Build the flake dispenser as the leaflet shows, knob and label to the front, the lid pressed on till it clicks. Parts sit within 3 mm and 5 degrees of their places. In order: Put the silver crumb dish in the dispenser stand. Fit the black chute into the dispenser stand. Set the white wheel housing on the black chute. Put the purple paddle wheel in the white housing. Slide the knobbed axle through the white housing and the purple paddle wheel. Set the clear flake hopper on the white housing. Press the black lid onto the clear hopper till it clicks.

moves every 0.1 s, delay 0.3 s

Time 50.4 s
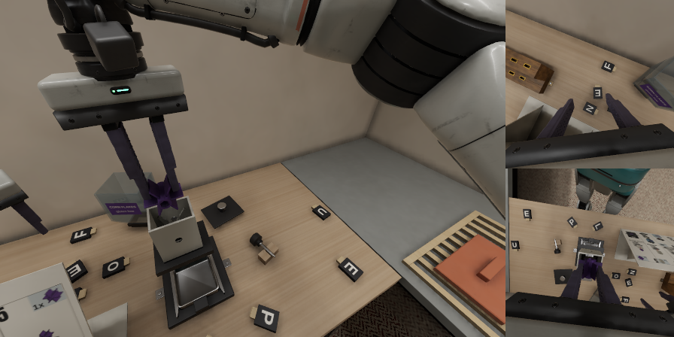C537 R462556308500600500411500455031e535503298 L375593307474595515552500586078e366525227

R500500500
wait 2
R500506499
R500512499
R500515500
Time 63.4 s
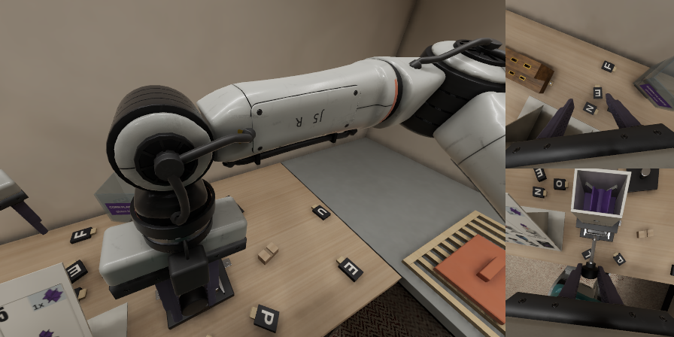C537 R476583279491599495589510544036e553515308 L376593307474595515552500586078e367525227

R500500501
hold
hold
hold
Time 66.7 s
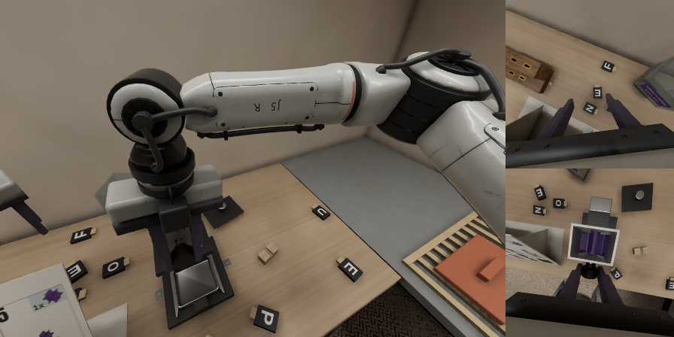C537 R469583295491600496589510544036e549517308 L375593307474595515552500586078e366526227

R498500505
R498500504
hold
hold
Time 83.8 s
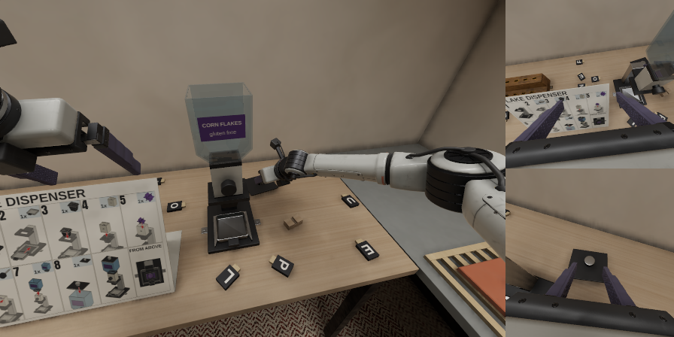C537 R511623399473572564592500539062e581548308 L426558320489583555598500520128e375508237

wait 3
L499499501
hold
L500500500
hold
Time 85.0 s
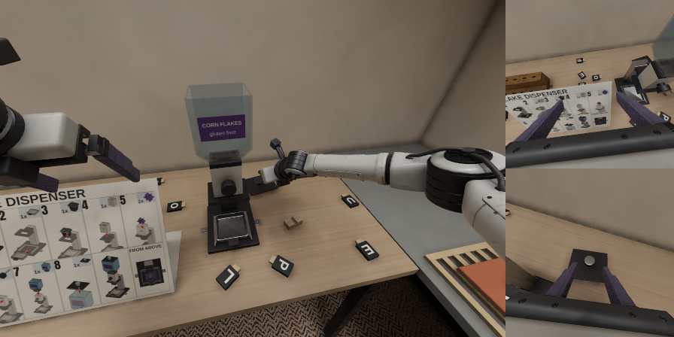C537 R510624400473572564592500539062e580549309 L426559320489583555598500521128e375508237

R494516514
R495512511
R498507506
R500502503
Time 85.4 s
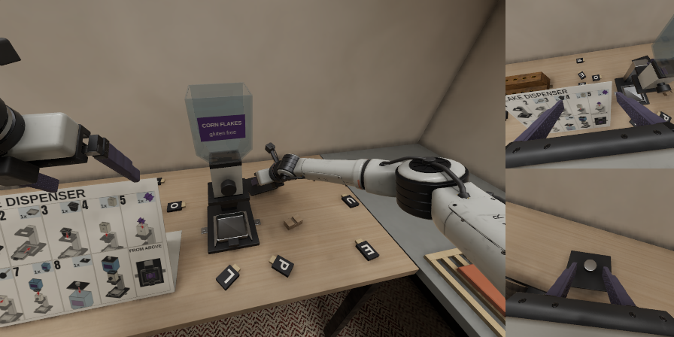C537 R507632407473572564592500539062e569555310 L426559320489583555598500521128e375508237

hold
hold
hold
R500500500500500500460
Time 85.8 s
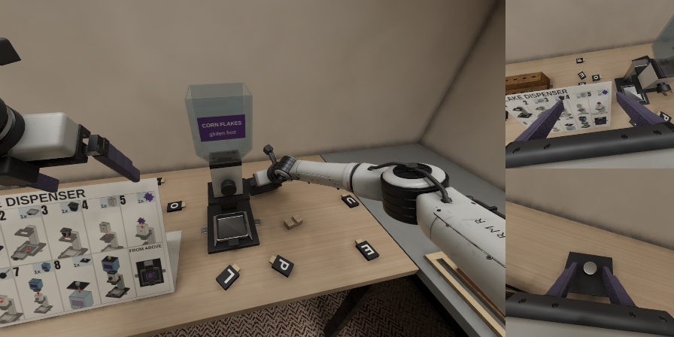C537 R507634408473572564592500539062e566556310 L426559320489583555598500520128e375508237

R500500500500500500460
R500500500500500500460
hold
R500500500500500500460
R500500500500500500469
hold
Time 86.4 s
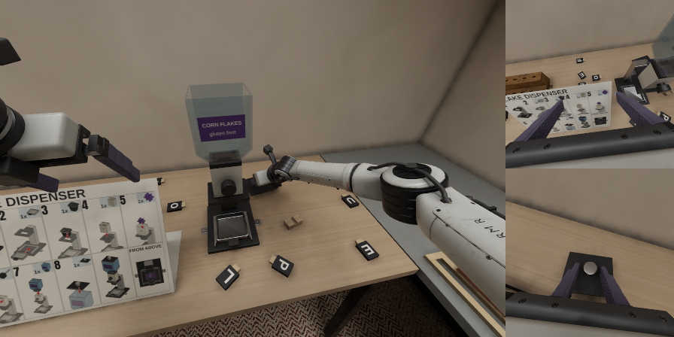C537 R507634408473572564592500539031e566556310 L426559320489583555598500520128e375508237

hold
R500493500
R500481500
R500467500
R500457500500501500500
R500451500
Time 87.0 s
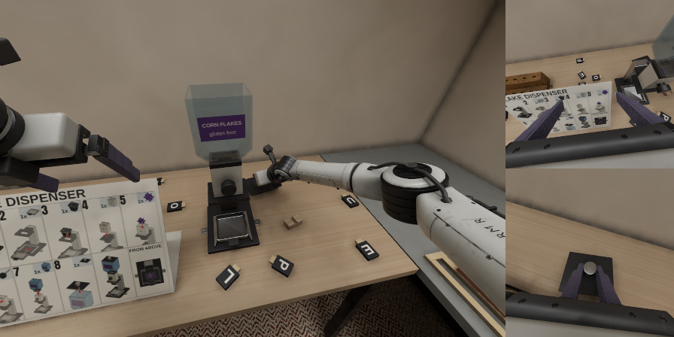C537 R507632408473572564592500539031e568554310 L426559320489583555598500521128e375508237

R500449500500501500500
R501447500500502500500
R500447500
R500446501500501500500
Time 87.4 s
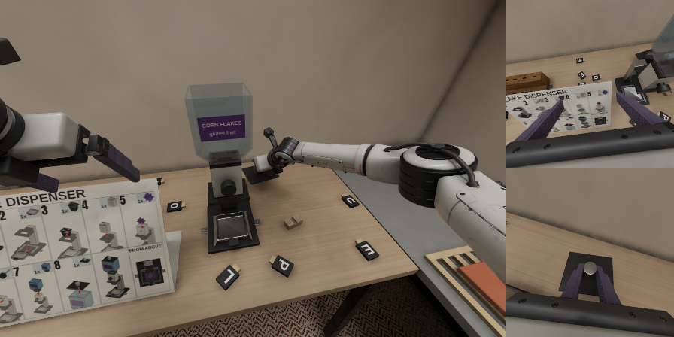C537 R507613408474572564593500538031e573543311 L426559320489583555598500520128e375508237

R500447501500502500500
R500447500
R500447500500502500500
R500447500
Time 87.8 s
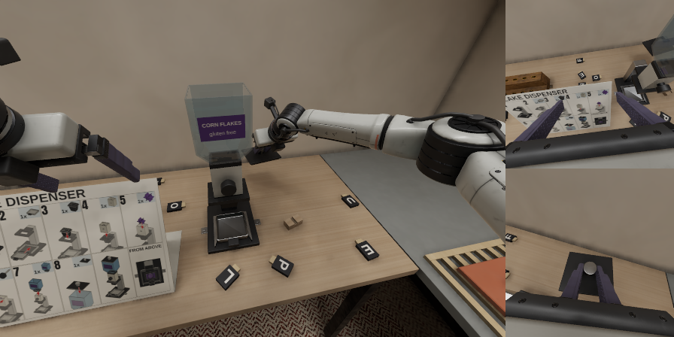C537 R507589408476572565594500535031e575532310 L426559320489583555598500521128e375508237

R500446500500502500500
R501446501
R500447501501502500500
R500447500501502500500
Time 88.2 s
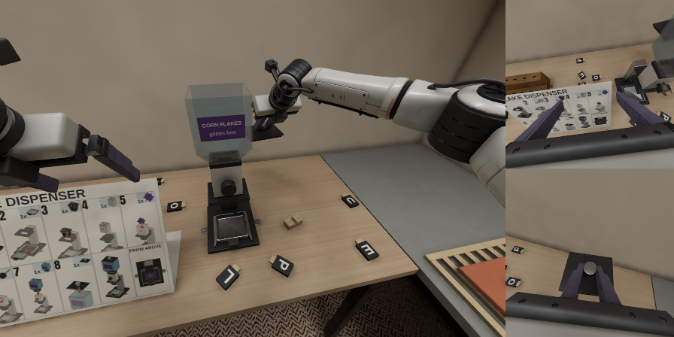C537 R507566408477572565594500533031e572522309 L426559320489583555598500521128e375508237

R500447500500502500500
R500447498500502500500
R498448495500502500500
R494449488501502500500
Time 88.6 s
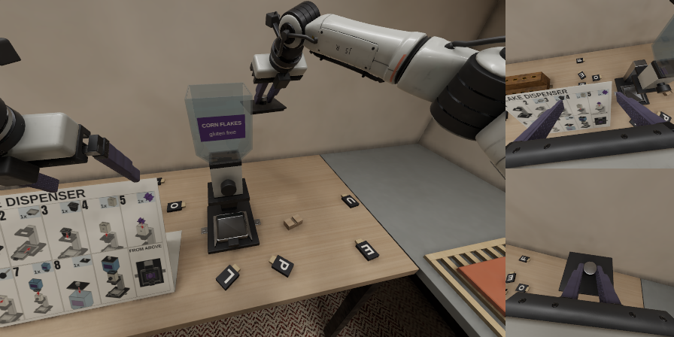C537 R507543408479572566595500530031e565512307 L426559320489583555598500521128e375508237

R490454478501503500500
R487462469
R483472461500502500500
R481483456500502500500
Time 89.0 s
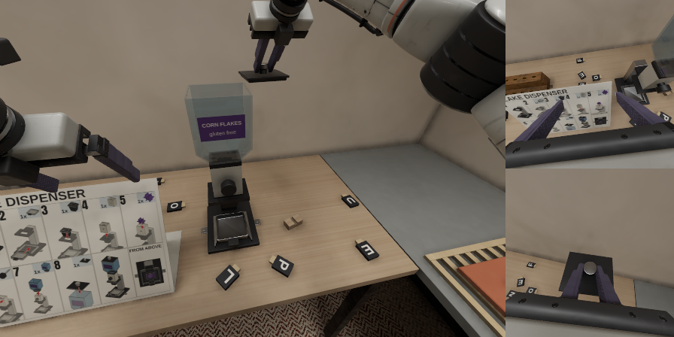C537 R505521404481572567596500528031e556502302 L426559320489583555598500521128e375508237

R480492453499502500500
R479498452499502500500e510485489
R479500452
R479501451499501500500
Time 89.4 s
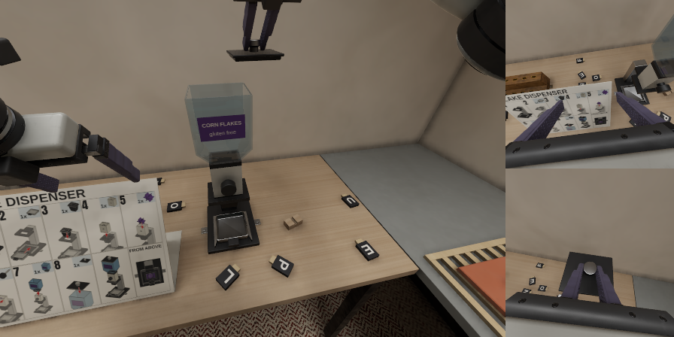C537 R498510387483571568597500524031e561495298 L426559320489583555598500520128e375508237

R479501451499502500500
R479503454
R482506460499501500500
R488510473499501500500
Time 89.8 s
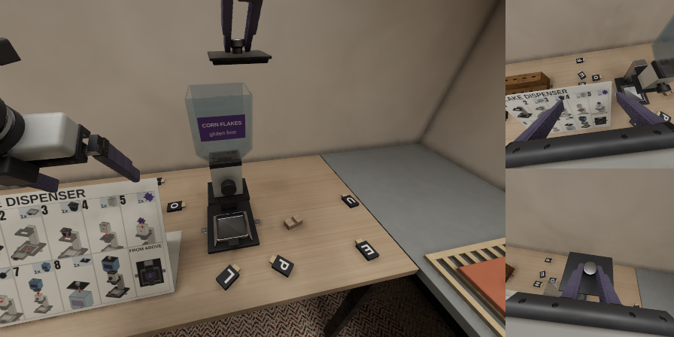C537 R489509366485572568598500522031e563489293 L426559320489583555598500520128e375508237

R495514488
R499514498
R500508501
R500502501
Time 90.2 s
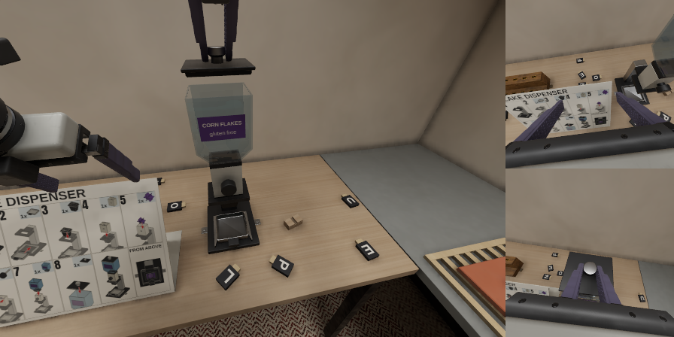C537 R482513351487572568598500520031e562487292 L426559320489583555598500521128e375508237

R500500500
hold
hold
R500501500
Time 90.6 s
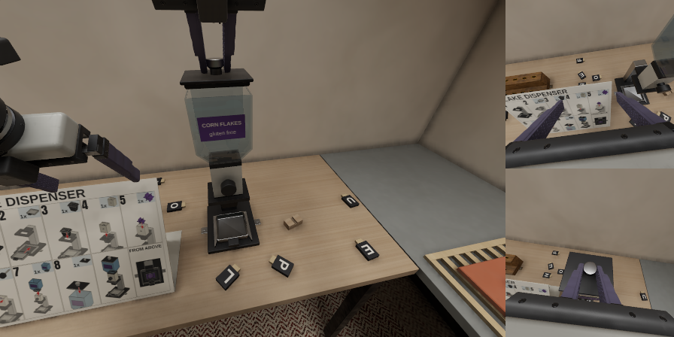C537 R482516351486572568598500520031e562488292 L426559320489583555598500520128e375508237

R500503500
R500505500
R500506500
R500506500
R500506499
R500506499
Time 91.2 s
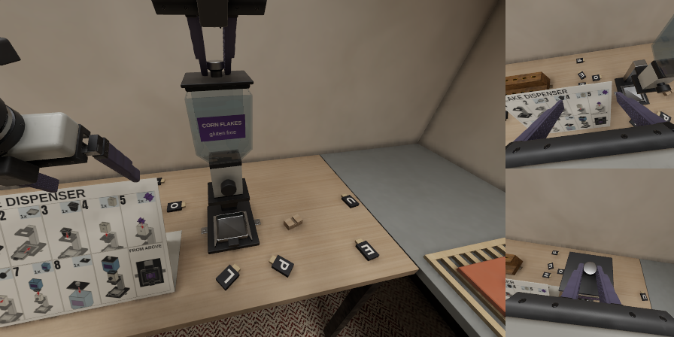C537 R482517351486572568598500520031e563488293 L426559320489583555598500520128e375508237

R500505500
R500505500
R500506500
R500506500
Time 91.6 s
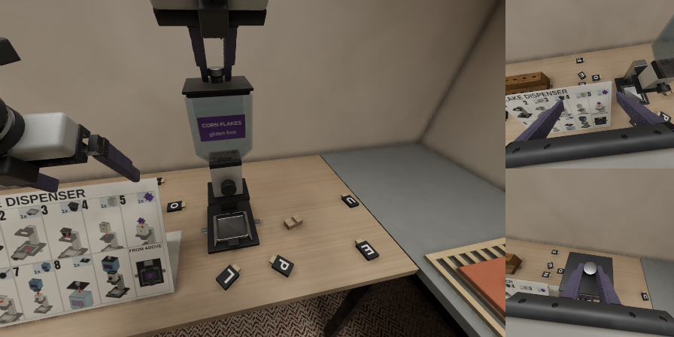C537 R482520351486572568598500520031e563489293 L426559320489583555598500520128e375508237

R500508500
R500511500
R500513500
R500515500
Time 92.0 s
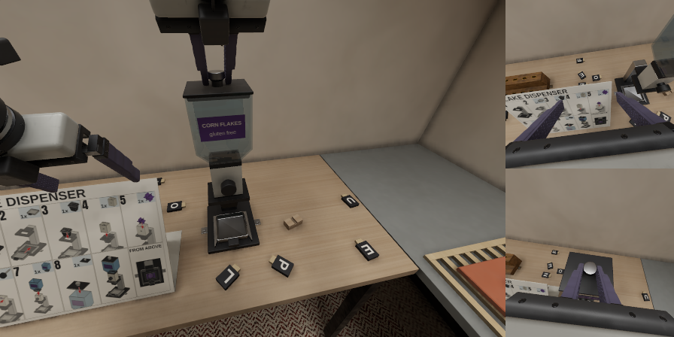C537 R482521351486571569598500520031e564490294 L426559320489583555598500520128e375508237

R500518500
R500519500
R500522500
R500524500
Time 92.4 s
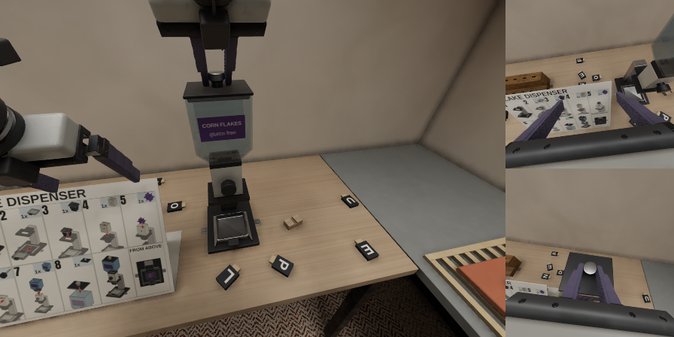C537 R482521351486570570598500520031e564490294 L426559320489583555598500520128e375508237

R500501502500500500500
hold
hold
hold
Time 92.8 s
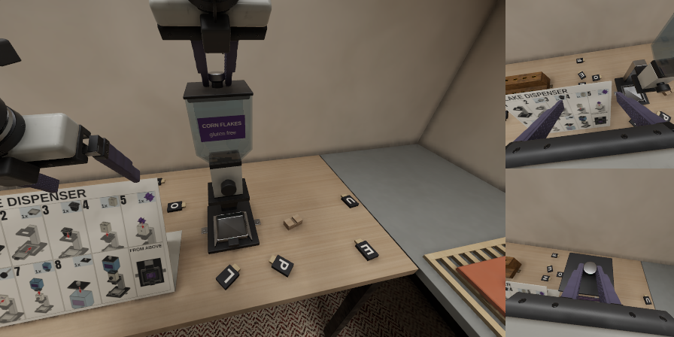C537 R482521351485568572598501519031e565490294 L426559320489583555598500520128e375509237

hold
hold
R500501501499500499522
L500501500
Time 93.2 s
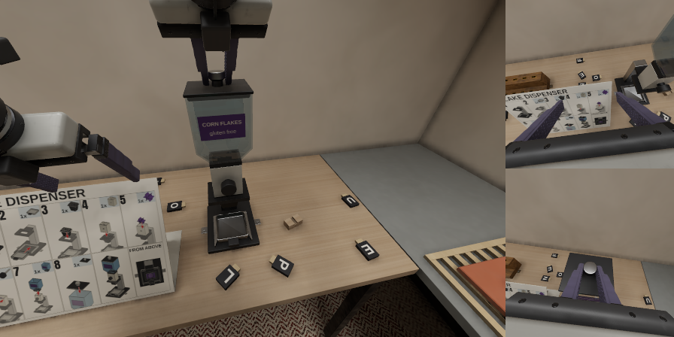C537 R482521351485568572598501520031e565490294 L426559320489583555598500521128e375508237

hold
R500501500500500500500
hold
hold
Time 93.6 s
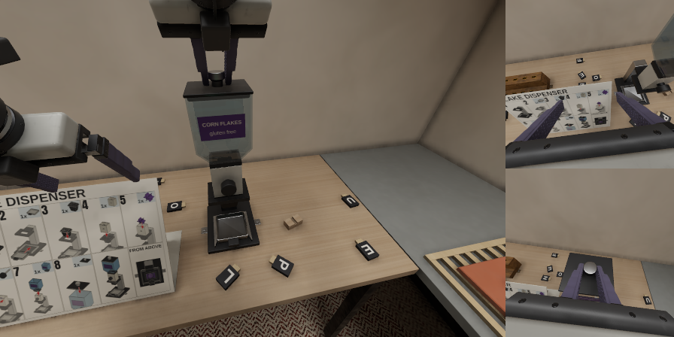C537 R482521351485569571598501519045e565490294 L426559320489583555598500520128e375508237

hold
R502491491
R504481480
R505474472
R506472470500500500540
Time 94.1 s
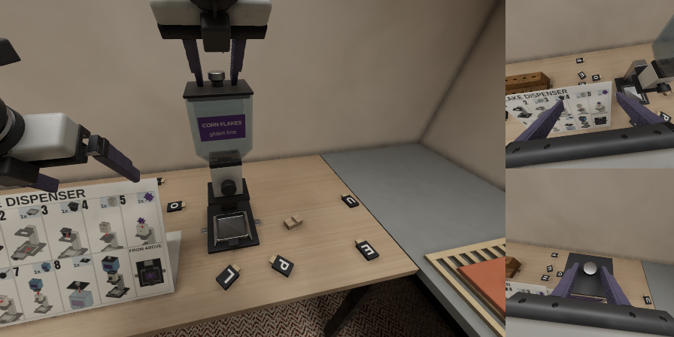C537 R482521351485569571598501519053e565489293 L426559320489583555598500520128e375508237

R507471470500500500540
R507472470500500500540
R505477476500500499540
R503485484499500499540
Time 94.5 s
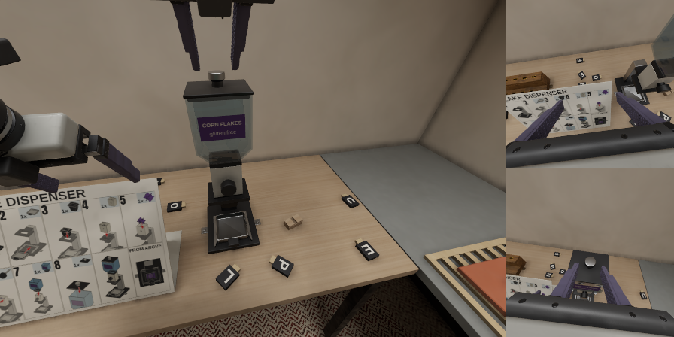C537 R484510339485568571598501520053e567483287 L426559320489583555598500520128e375508237

R501493492499500500540
R501497498500501500534
hold
R499500500500500500500
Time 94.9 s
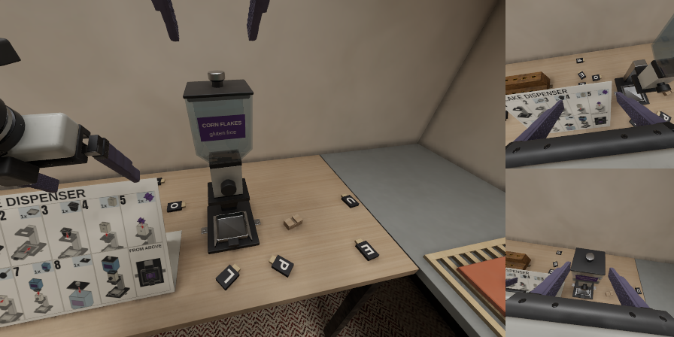C537 R486501330485569571598501520105e567480283 L426559320489583555598500521128e375508237

hold
hold
hold
hold
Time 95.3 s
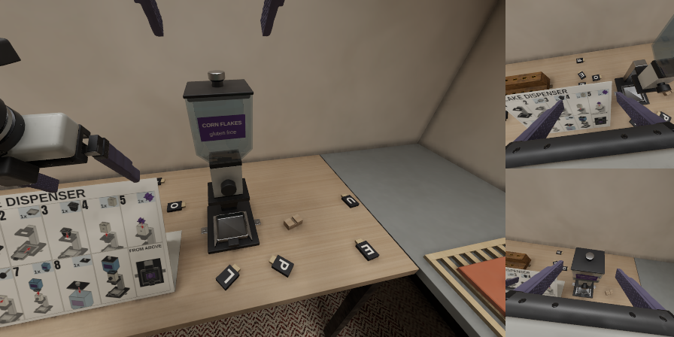C537 R486501329485569571598501519128e567480283 L426559320489583555598500521128e375508237

hold
hold
hold
hold
